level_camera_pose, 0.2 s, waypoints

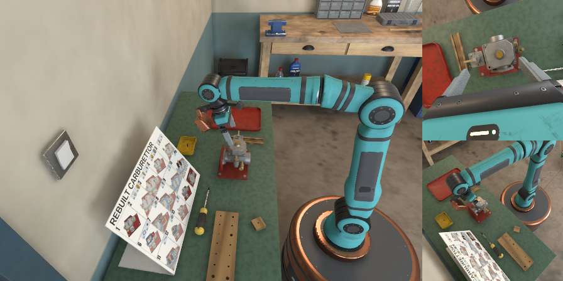R 55 701 832, 34 94 -5, -14 0 -99, 109. Camera 871, -3 66 75, 100 4 0
R514675458534594495486500401109

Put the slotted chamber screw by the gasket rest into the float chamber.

R515677463519598500506499400074
